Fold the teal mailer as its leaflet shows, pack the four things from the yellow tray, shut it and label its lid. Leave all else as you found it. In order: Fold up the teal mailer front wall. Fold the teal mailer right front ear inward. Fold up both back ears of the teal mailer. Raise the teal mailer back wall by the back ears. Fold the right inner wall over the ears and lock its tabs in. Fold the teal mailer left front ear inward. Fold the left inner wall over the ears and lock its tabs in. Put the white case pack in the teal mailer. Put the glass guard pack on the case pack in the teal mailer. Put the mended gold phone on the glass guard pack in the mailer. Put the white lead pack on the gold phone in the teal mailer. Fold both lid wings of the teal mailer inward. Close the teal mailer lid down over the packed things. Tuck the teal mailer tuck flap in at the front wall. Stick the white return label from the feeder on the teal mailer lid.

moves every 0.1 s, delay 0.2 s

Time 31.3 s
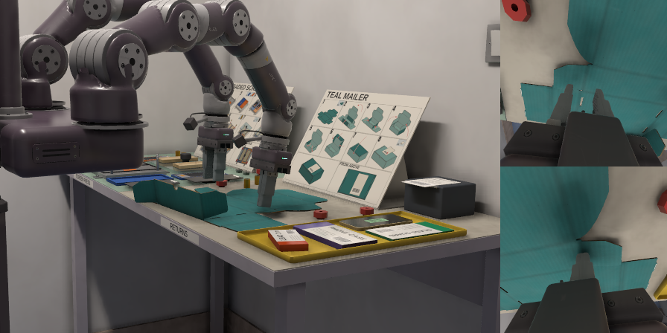C509 R509584644486599490558500418000e486482608 L478576688496600497558500419036e442467663

R502487495504500497540 L489510517499500495534
R504487490506500495540 L488514518499500495500
R507492486507500494534 L490516513499500496500
R510499483507500494500 L495517506500500497500
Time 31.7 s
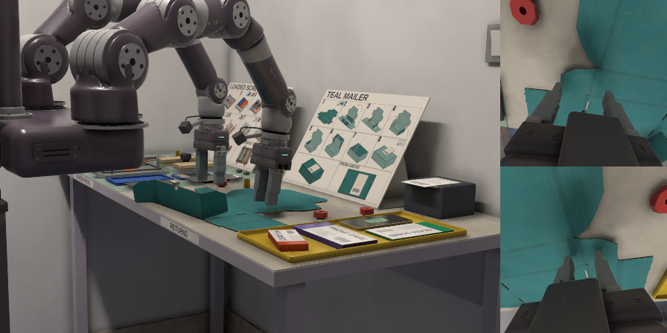C509 R510581642490599495558502418045e485476606 L475580693501600496558496419070e440469668

R511505482506500495500 L498516501
R507513487504500497500 L500509499
R502516495
R498511501 L501499497
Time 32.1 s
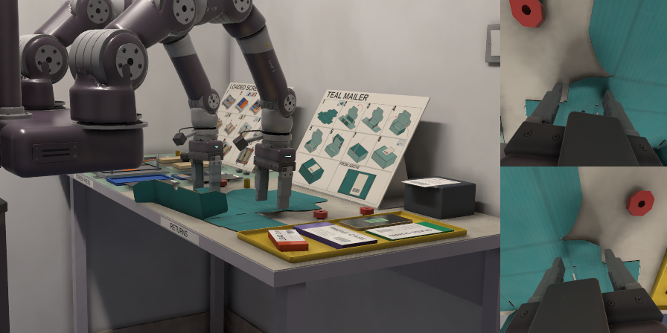C509 R514583636496600504558505419070e487472601 L473586695504600495558494419070e440473671

R496503504 L503498495
R495500505 L504498493
R495499505 L504499493
R497499503
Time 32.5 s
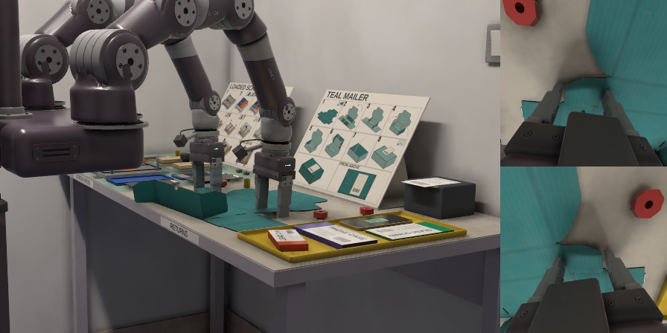C509 R513586638497600504558505419070e487474603 L475586694504600496558494419070e441473670

hold
L500499498
hold
hold
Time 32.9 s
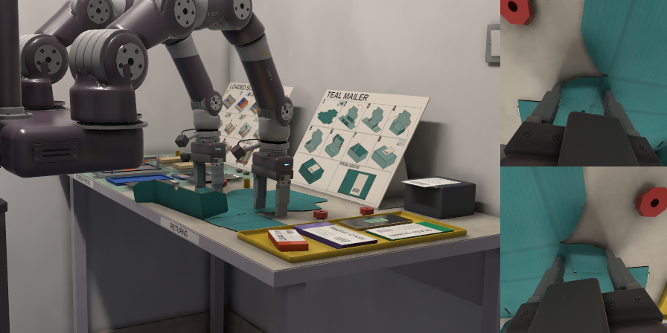C509 R513586638497600504558505419071e486475603 L475586693503600496558495419071e441473669

R498499502 L501500497
R497499503 L502499495
R496496504 L503496495
R496492504 L503492495
R496488505 L503489494
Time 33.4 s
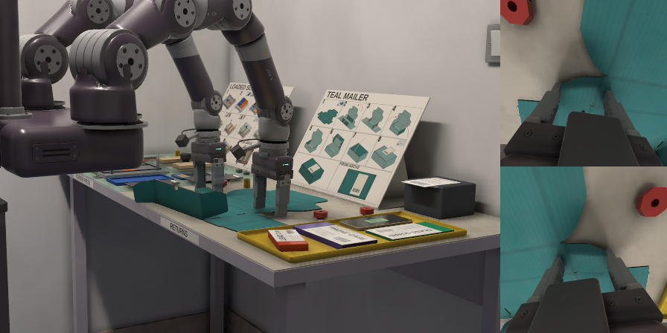C509 R513586639497600503558504419073e486474604 L475586693503600496558495419073e441472669

R495487506 L503488493
R495485507 L504486492
R494484508 L505485491
R493484509 L506484489
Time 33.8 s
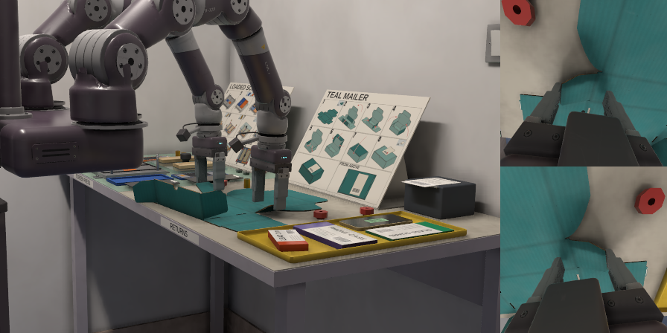C509 R512581640497600503558504419071e484471603 L476581691503600497558495419072e441469667

R491485510 L507485488
R490489512 L508488486
R490493513501500501485 L509492485499500500486
R491497511503500502500 L509496487498500499500
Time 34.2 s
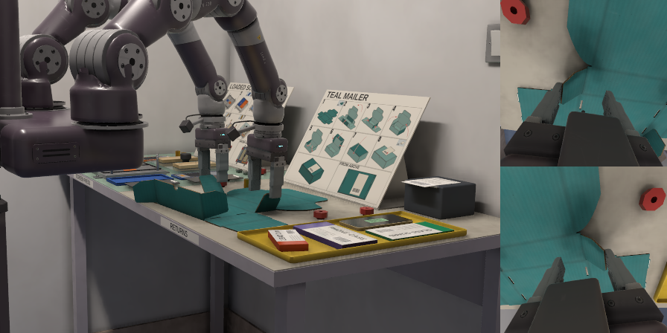C509 R509575644497600504558505419070e481467604 L479575687504600496558495419071e441464663

R493499510505500503473 L508499490496500497473
R493501508507500505500 L506501490493500494500
R493502508509500507488 L506502490491500493488
R494504507510500507500 L505504491490500493500
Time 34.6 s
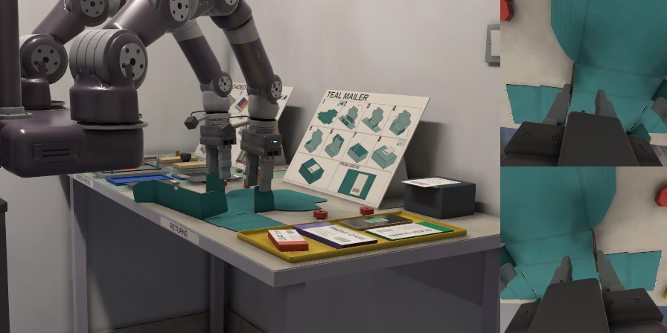C509 R505574649494599508558510419042e481468605 L483574682506599492558490419042e441465662

R494507507510500507496 L505507491490500493496
R494510507510500506500 L505510491490500493500
R494511507509500506500 L505511491491500494500
R494510508507500504500 L506510491494500495500
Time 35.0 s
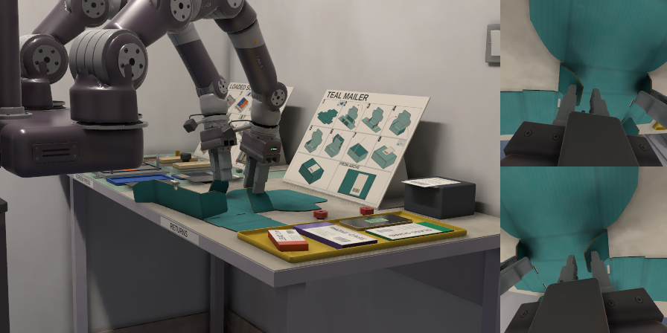C509 R503577652484596522556527422026e484471603 L485577679516596478556473422026e441469666

R494508508505500503500 L506509491496499497500
R494506505 L504506492498500498500
R496503503 L502503495499500499500
R498501501 L500501497
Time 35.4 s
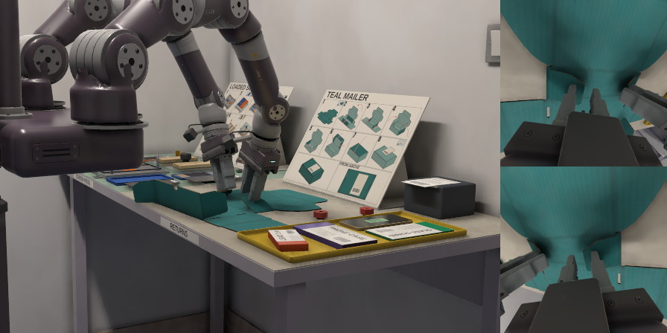C509 R500581656478593530554537424026e485475604 L488581676521593470554463424027e442473667

R499499499 L499499499
R502495494496500500500 L496495504503500502500
R504490488491499499500 L492490509506500505500
R506486484488498498500 L490486512509500507500
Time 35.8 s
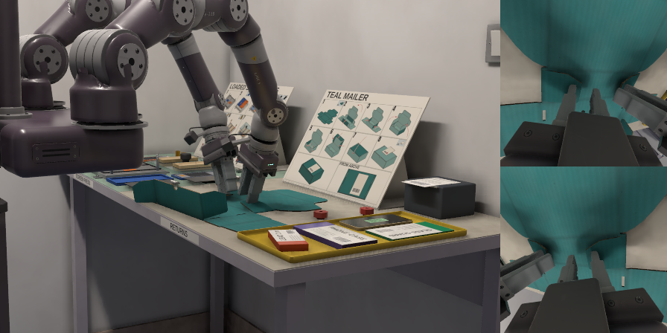C509 R500582656478593530554537424026e485475604 L488582675522593470554463424026e442472667

R507485483486498497500 L489485513511500508500
R511487482485499496500 L488487515512500508500
R514494483484499496494 L487491517512500509510
R514511484484499497500 L485498517511501511500
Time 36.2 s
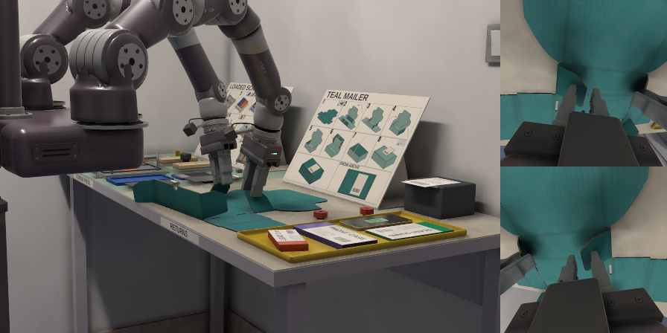C509 R503576650481597512557521420026e484471605 L484577680512598483557479421026e441466664

R512526487485499497490 L486503515509501512500
R509525490490500498500 L491503509505500509500
R505522490
L502501500
